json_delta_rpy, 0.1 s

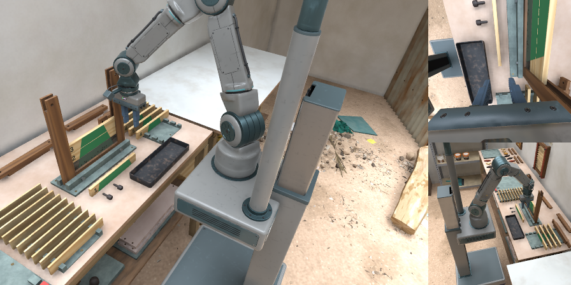R 468 41 191, 0 0 -100, 100 -1 0, 36. Base. Camera -167 770 827, 30 -74 -60, -89 -45 10

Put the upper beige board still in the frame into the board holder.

{"arm": {"position": {"x": 7.0, "y": 23.1, "z": 4.4}}}
